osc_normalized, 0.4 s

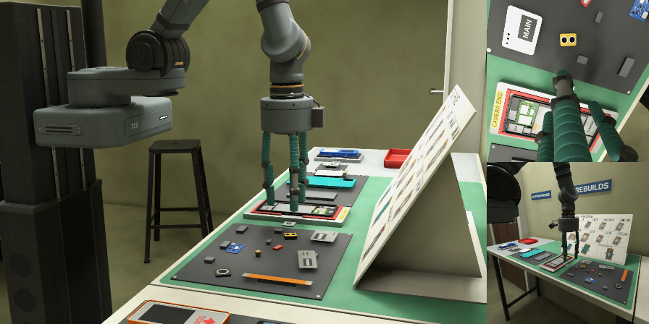R 506 -43 54, 1 0 -100, -48 -88 -1, 57. Base. Camera 781 -1026 358, -34 91 -22, 94 34 -3

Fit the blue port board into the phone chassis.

[-0.250, -0.498, 0.000, -0.008, -0.004, -0.018, 0.11, 0.000, 0.000, 0.000]
